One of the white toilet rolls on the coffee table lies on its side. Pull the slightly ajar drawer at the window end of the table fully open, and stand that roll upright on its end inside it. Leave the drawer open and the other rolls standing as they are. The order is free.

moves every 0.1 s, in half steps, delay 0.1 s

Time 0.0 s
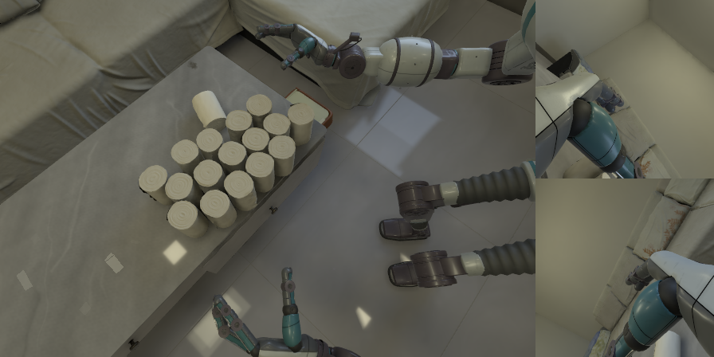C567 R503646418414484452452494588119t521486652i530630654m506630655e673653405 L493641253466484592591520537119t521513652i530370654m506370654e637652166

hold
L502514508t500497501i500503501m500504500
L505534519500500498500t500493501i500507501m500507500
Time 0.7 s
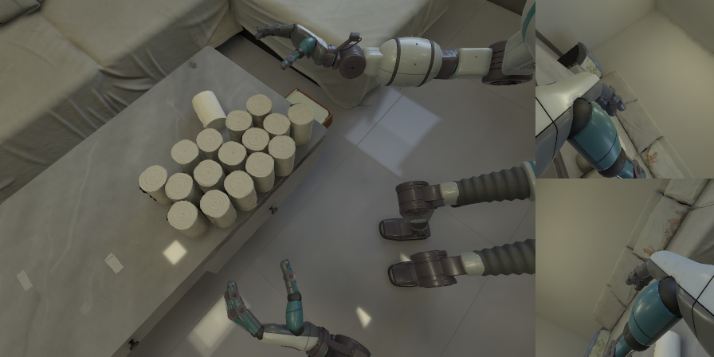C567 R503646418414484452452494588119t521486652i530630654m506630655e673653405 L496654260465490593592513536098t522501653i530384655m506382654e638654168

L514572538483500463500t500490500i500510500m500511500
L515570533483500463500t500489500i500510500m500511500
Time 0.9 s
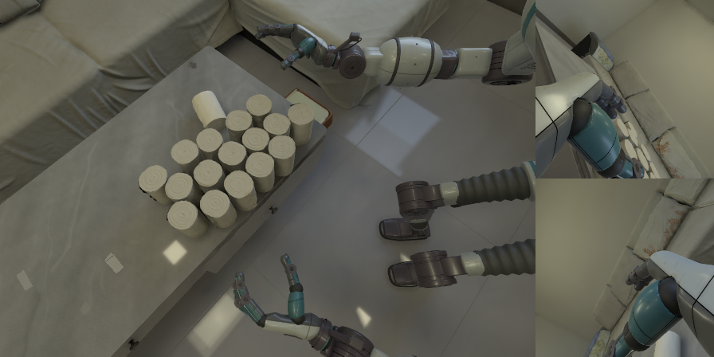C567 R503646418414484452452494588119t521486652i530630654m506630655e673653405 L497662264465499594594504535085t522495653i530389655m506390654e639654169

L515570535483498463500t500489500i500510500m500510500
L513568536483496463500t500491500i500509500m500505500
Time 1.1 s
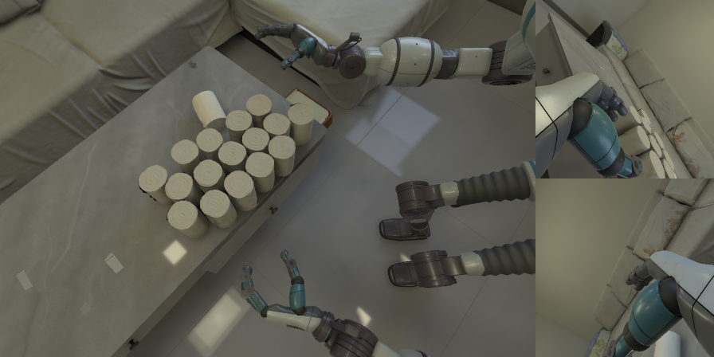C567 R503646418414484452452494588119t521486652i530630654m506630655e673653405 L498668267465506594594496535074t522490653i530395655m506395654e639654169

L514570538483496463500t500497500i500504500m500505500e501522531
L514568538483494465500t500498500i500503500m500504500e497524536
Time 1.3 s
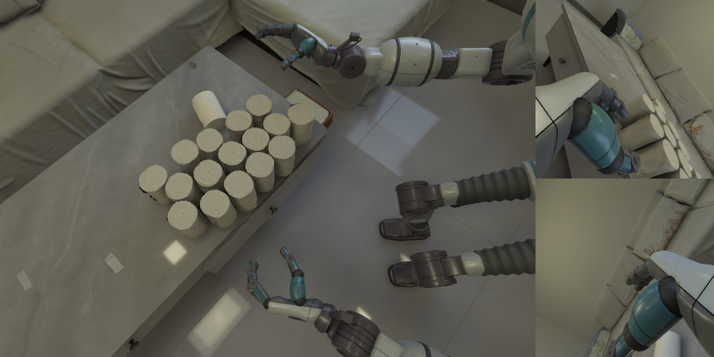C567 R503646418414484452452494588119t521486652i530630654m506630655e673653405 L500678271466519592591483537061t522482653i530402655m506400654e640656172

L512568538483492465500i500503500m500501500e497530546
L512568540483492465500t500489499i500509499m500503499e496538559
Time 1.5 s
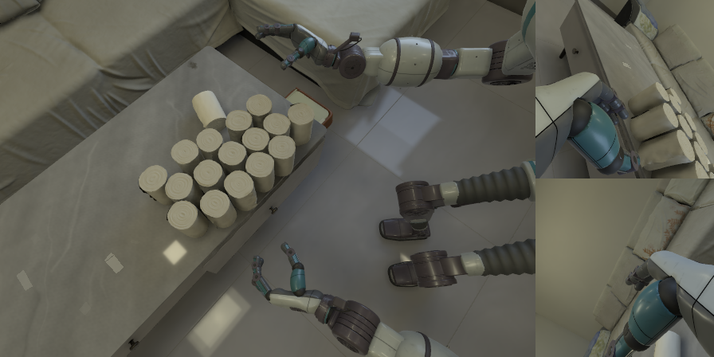C567 R503646418414484452452494588119t521486652i530630654m506630655e673653405 L501685275467528590588474540058t522482653i530403655m506403655e640658175

L512568540481490466500t500499500i500500499m500501500e494540565
L512570540481488466500t500501500i500497500e489540573
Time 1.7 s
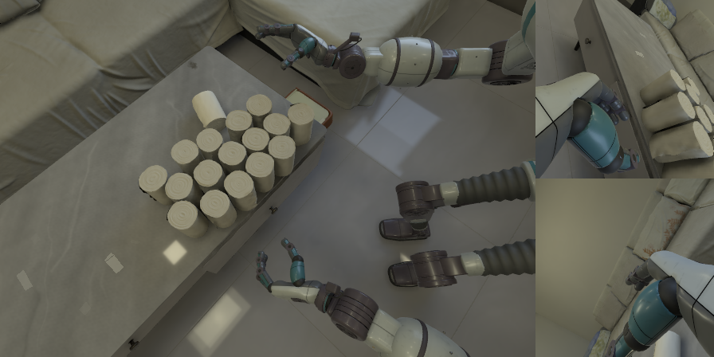C567 R503646418414484452452494588119t521486652i530630654m506630655e673653405 L502693279468537587583466544050t522477653i530408654m506404654e640662181

L511570543481488466500e487540580
L509570543481488466500e482538585
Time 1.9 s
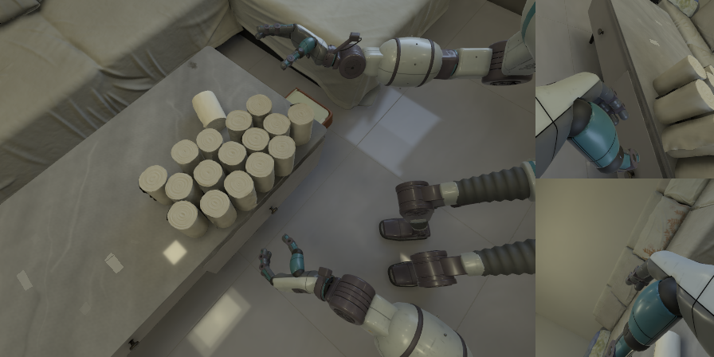C567 R503646418414484452452494588119t521486652i530630654m506630655e673654405 L504700283469546583576460550055t521479653i530404654m506404654e639666188

L507570546482486467500e479536590
L507572546480484468500e476534595
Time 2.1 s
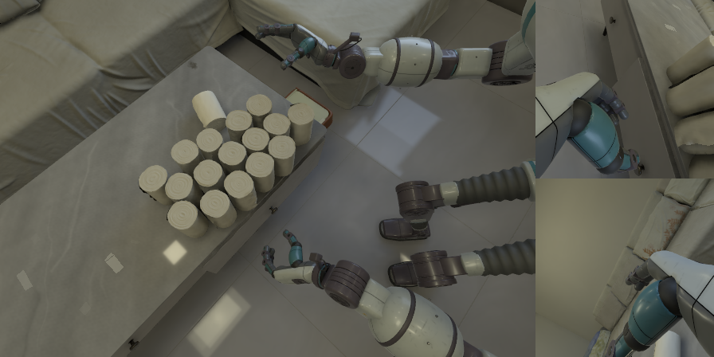C567 R503646418414484452452494588119t521486652i530630654m506630655e673654405 L505706286471553580571455555055t521480653i530404655m506404654e638670197

L508578549483484471500e478530592
L507582552484486477500e479524588
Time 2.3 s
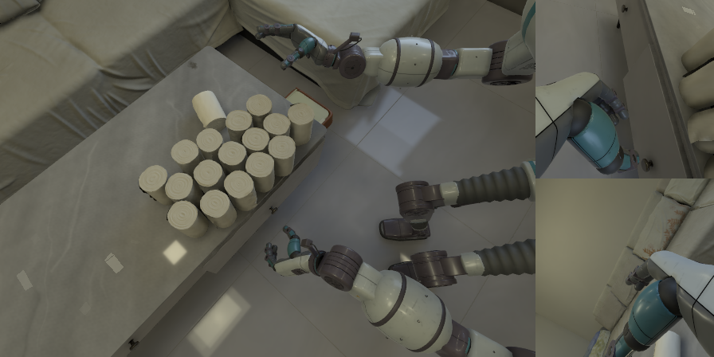C567 R503646418414484452452494588119t521486652i530630654m506630655e673653405 L506716292474562574560451563056t521480653i530404655m506404654e636674206

L503574547488492486500
L500552535494496493500
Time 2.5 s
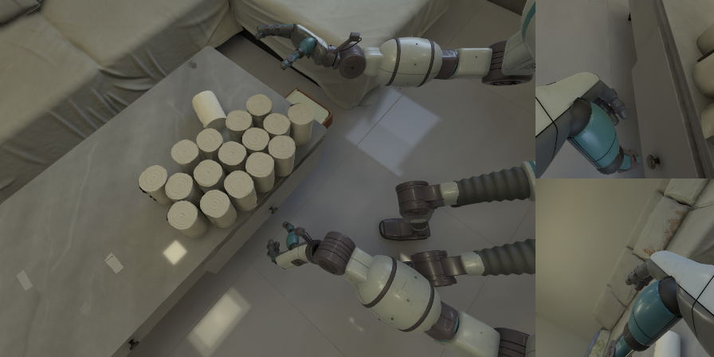C567 R503646418414484452452494588119t521486652i530630654m506630655e673653405 L506725297475568570554450568056t521480653i530404655m506404654e634676215

L499528519
L500510508
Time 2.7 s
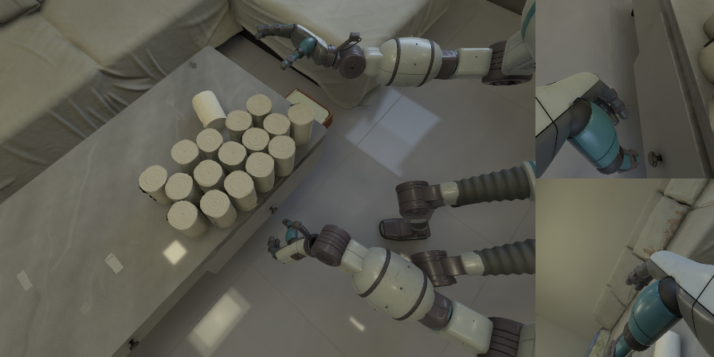C567 R503646418414484452452494588119t521486652i530630654m506630655e673653405 L506729300476569568552450569056t521480653i530404655m506404654e633677220

hold
hold
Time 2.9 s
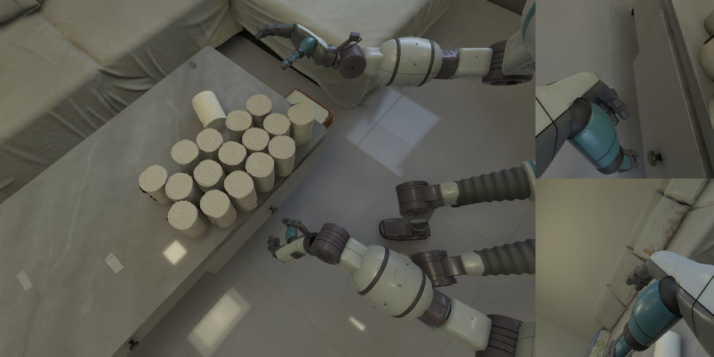C567 R503646418414484452452494588119t521486652i530630654m506630655e673653405 L506730301476569568552450569056t521480653i530404655m506404654e632677222

L499502502i500501500
L499512519t500499500e480500495
L495522538t500493500i500504500m500502500e466500494
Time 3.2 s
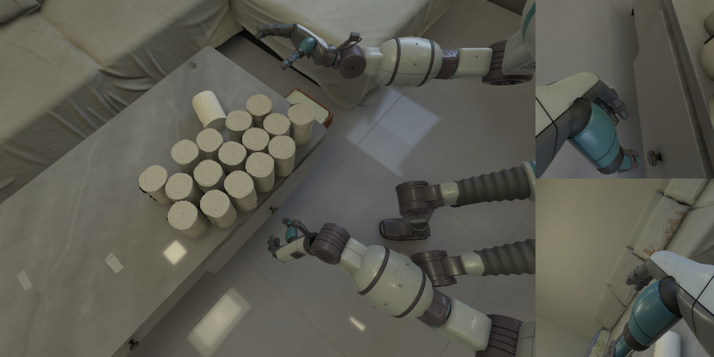C567 R503646418414484452452494588119t521486652i530630654m506630655e673653405 L506730301476569568552450569056t521480653i530404655m506404654e632677222

L493532553t500499500i500502500m500501500e457500509
L491540564t500497500i500503500m500502500e451500516
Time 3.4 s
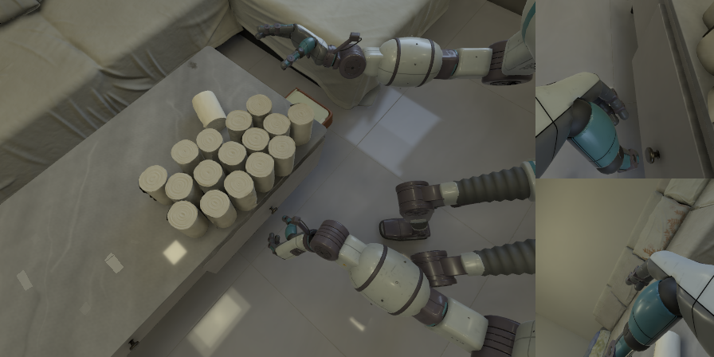C567 R503646418414484452452494588119t521486652i530630654m506630655e673654405 L506732304476569568552450569053t522478653i530405655m506404654e629677221

L490542566t500501500i500501500e456502530
L490542558t500499500i500502500e469504541
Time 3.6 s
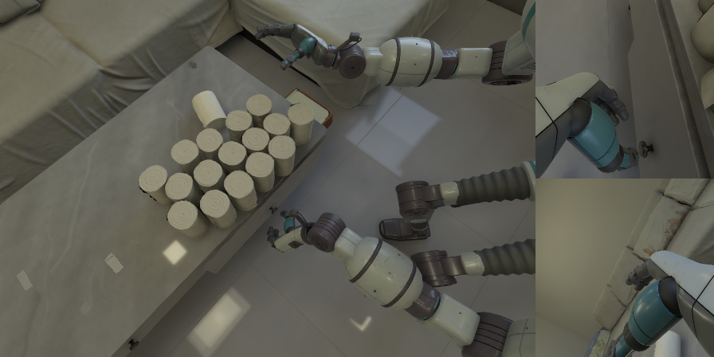C567 R503646418414484452452494588119t521486652i530630654m506630655e673653405 L505736311476569568552450569050t521477653i530407655m506405654e624677223

L491534546t500501500i500501500e482504542
L492526533t500494499i500505499m500502499e487502532
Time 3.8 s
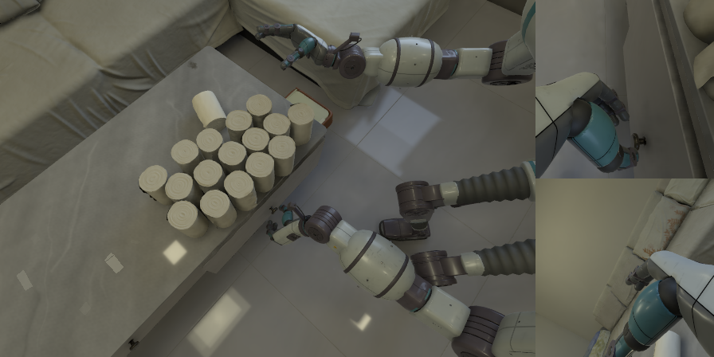C567 R503646418414484452452494588119t521486652i530630654m506630655e673653405 L504741317476569568552450569049t522477653i530408655m506406654e621678227

L492520525t500499500i500502500m500501500e490502525
L495518520t500497500i500504500m500504500e491502521
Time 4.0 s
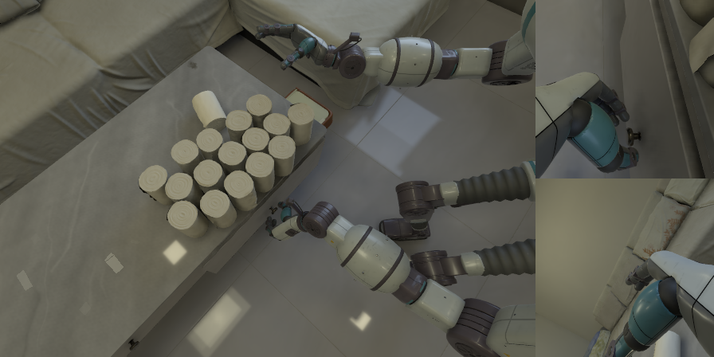C567 R503646418414484452452494588119t521486652i530630654m506630655e673653405 L503744321476569568552450569047t522475653i530410654m506407654e620678231

L499512511t500495500i500506500m500507500e495500512
Lt500491500i500509500m500510500
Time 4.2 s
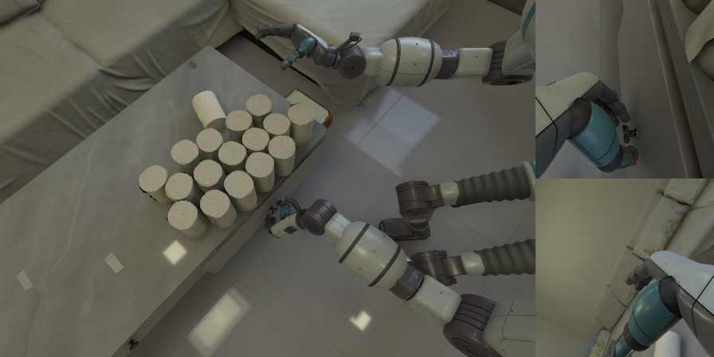C567 R503646418414484452452494588119t521486652i530630654m506630655e673653405 L502746323476569568552450569044t522474653i530411655m506408654e618678233

Lt500490500i500510500m500511500
Lt500490500i500498500m500511500
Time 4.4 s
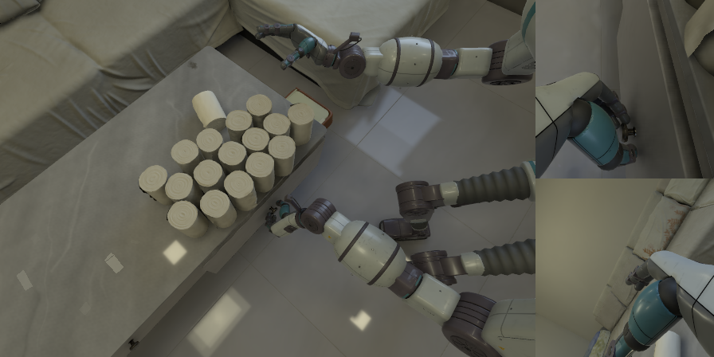C567 R503646418414484452452494588119t521486652i530630654m506630655e673653405 L502746324476569568552450569034t522469653i530415655m506414654e618678233

Lt500495498i500506498m500500499
Lt501485494i500515495m500502497
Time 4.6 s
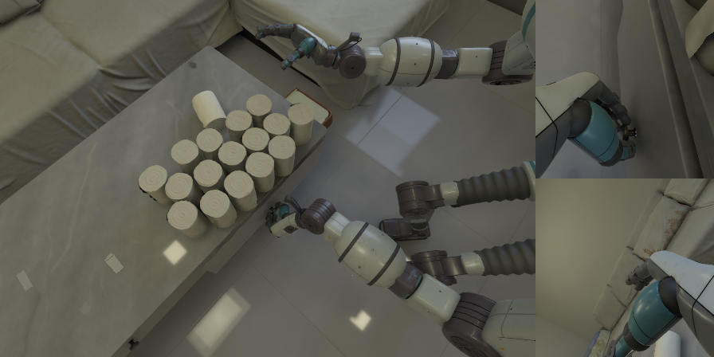C567 R503646418414484452452494588119t521486652i530630654m506630655e673653405 L502746323476569568552450569024t522463653i530417655m506420655e618678233

L502500500t502477491i499522493m500506496
L510500491t502482494i499518494m500505498
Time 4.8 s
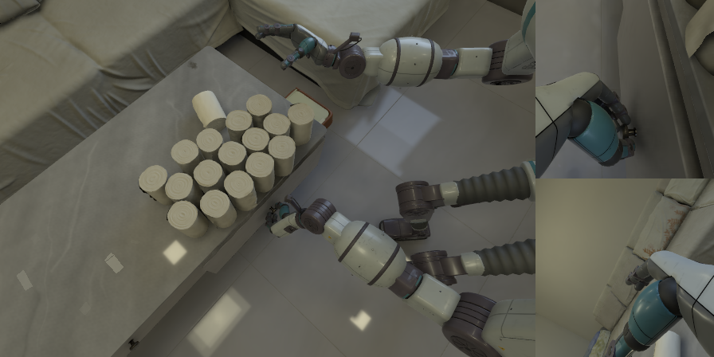C567 R503646418414484452452494588119t521486652i530630654m506630655e673653405 L502746323476569568552450569022t522461652i530417654m506420653e618678233

L522500480t502480493i499520493m501505498
L539500466t502477491i499522492m501506498
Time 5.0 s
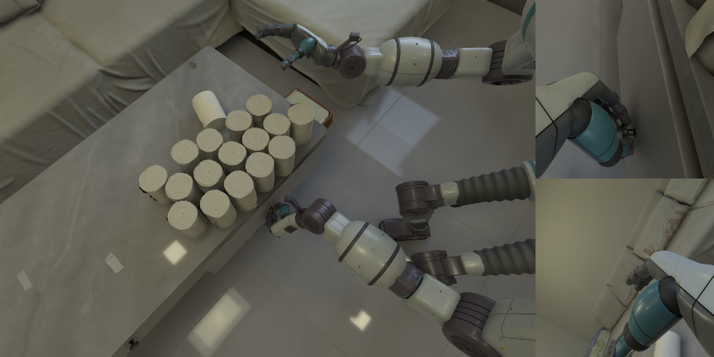C567 R503646418414484452452494588119t521486652i530630654m506630655e673653405 L503746323476569568552450569020t522460651i530418654m505421652e619678233

L552500454t502475490i499523492e550498453
L566500440e561494437
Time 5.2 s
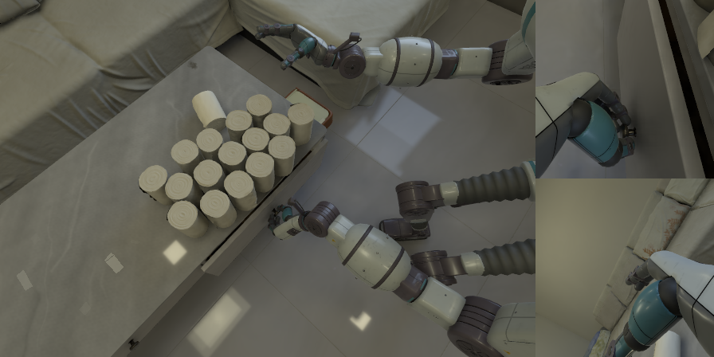C567 R503646418414484452452494588119t521486652i530630654m506630655e673653405 L505746321476569568552450569020t522460651i530418654m506421652e622678230

L574500434e567490430
L577500429500500500500e573486428
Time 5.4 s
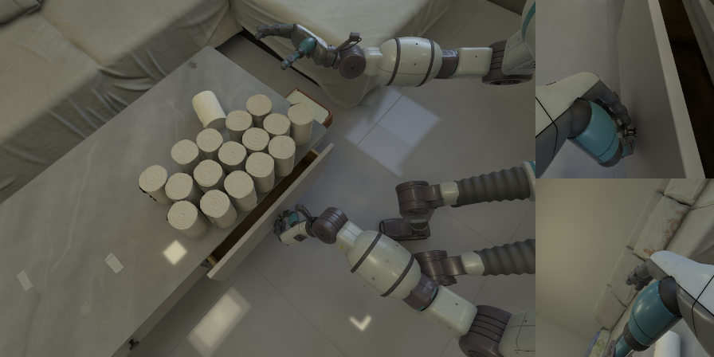C567 R503646418414484452452494588119t521486652i530630654m506630655e673653405 L512746315476569568552450569019t522460651i530418654m506421653e628678224

L577500429e573482428
L579500429e571476429
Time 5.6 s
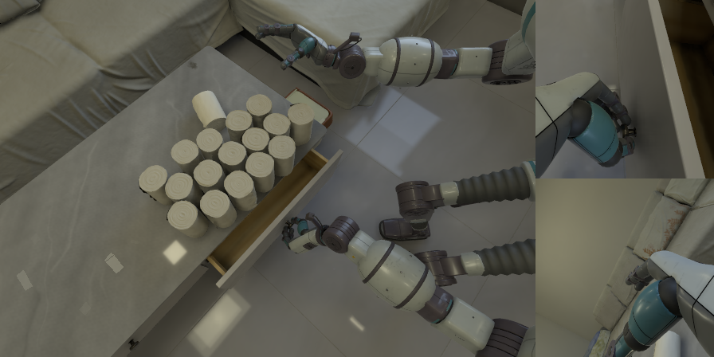C567 R503646418414484452452494588119t521486652i530630654m506630655e673653405 L519746308475569568552450569019t522460651i530418654m506421653e635677218

L577500429e569472429
L574500432e566470432
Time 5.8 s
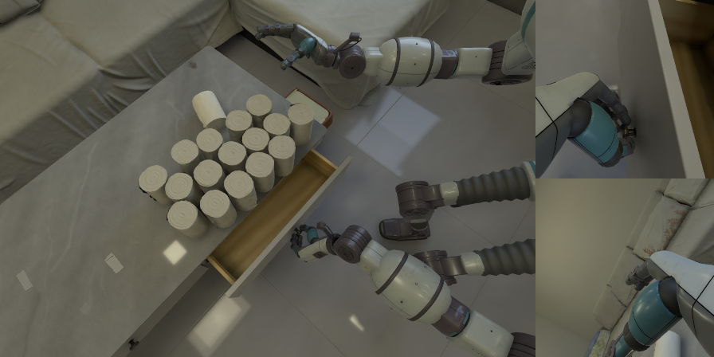C567 R503646418414484452452494588119t521486652i530630654m506630655e673653405 L527746301475569568552450569019t522460651i531418654m506421653e642674211

L567500438e559470438
L555500449e547472449
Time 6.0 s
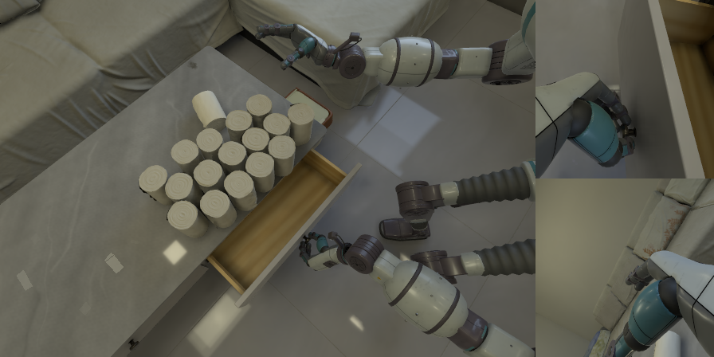C567 R503646418414484452452494588119t521486652i530630654m506630655e673653405 L534746294475569568552450569019t522460651i531418654m506421653e648672204

L544500460e536476462
L532500469e528480470
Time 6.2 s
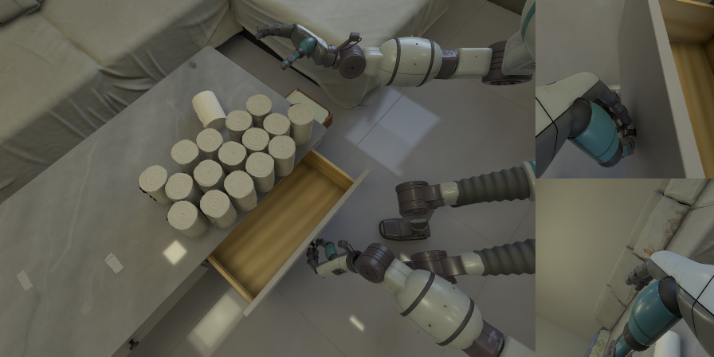C567 R503646418414484452452494588119t521486652i530630654m506630655e673653405 L539746290476569568552450569019t522460651i530419654m506421653e653669199

L529500474e523484476
L525498477e519486479
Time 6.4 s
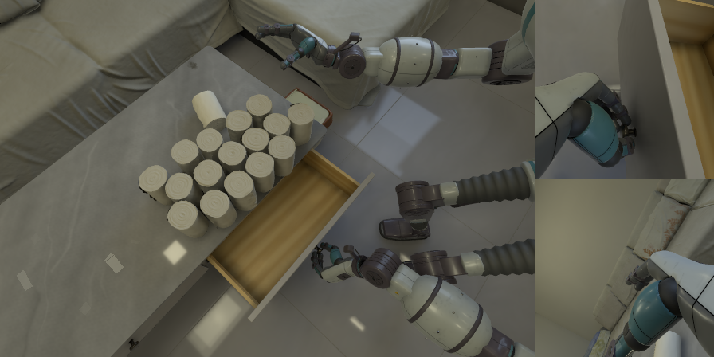C567 R503646418414484452452494588119t521486652i530630654m506630655e673653405 L543746286476569568552450569019t522460651i530419654m506421653e656667196

L522498480e517486479
L513498486
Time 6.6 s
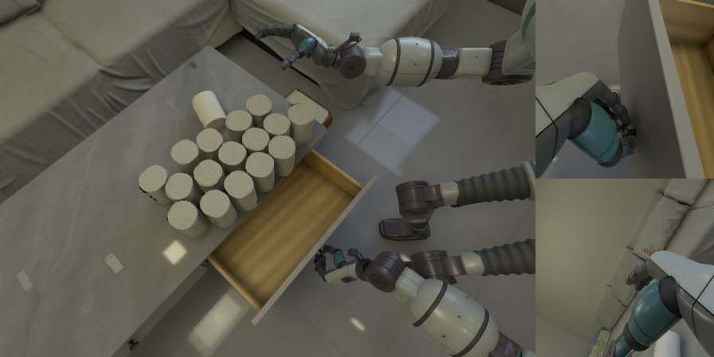C567 R503646418414484452452494588119t521486652i530630654m506630655e673653405 L546746284476569568552450569019t522460651i530419654m506421653e658666194

L506500492
hold
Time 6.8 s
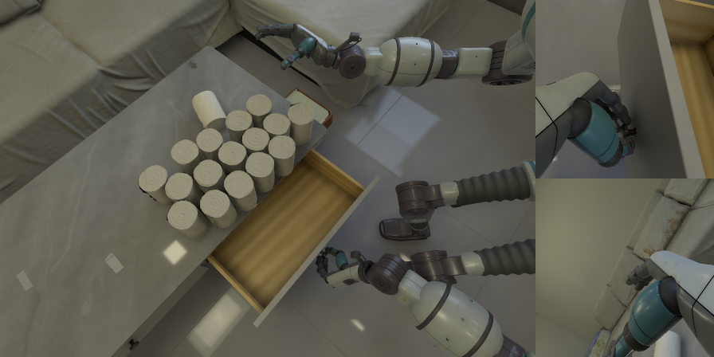C567 R503646418414484452452494588119t521486652i530630654m506630655e673653405 L547746283475569568552450569019t523459651i531418654m506421653e659665193

hold
R484490492506504500500t500503501i500497501m500497500 Lt500488496i499512497m500503499
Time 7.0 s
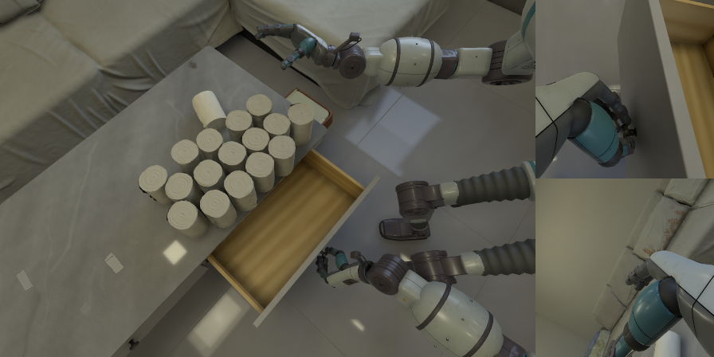C567 R503646418414484452452494588119t521486652i530630654m506630655e673653405 L547746283475569568552450569019t523460651i531418654m506421653e659665193

R467480483513508501500t500504501i500495501m500495500 Lt499500500i500501500m499500500
R460476479521514501500t500505501m500495500 Lt500501500i500499500m500499500
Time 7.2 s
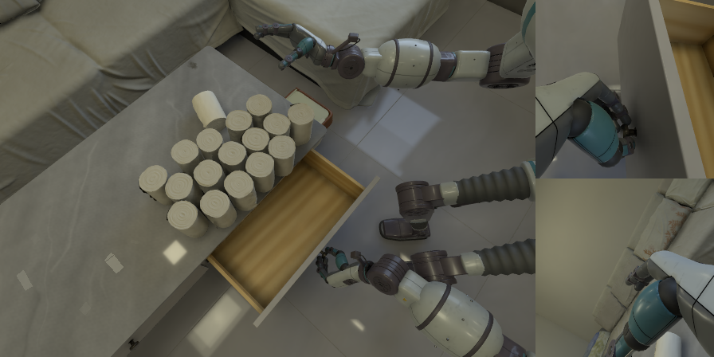C567 R501645417413485453454491588119t521488652i530628654m506628654e672655403 L547746283475569568552450569020t523460651i531418655m506421653e659665193

R464478480529518501500i500498500m500499500
R468482481533520500500t500507501i500497501m500498500 Lt500500499i500500499m500498500
